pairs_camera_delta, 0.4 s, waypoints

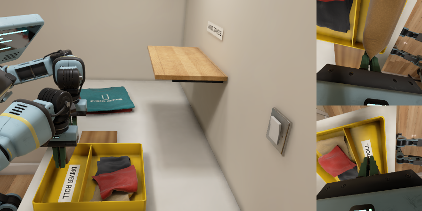R -303 179 889, -6 92 40, -99 -1 -13, 5. L -322 96 1080, -6 91 41, -99 -1 -12, 6. Base. Camera 661, 5 -92 -40

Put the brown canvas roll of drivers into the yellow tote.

R: position x=+3 y=+27 z=-28 rotation rx=-0.1 ry=+0.0 rz=+0.0 grip=-5 | L: position x=+3 y=+28 z=-28 rotation rx=-0.3 ry=+0.1 rz=-0.3 grip=-1
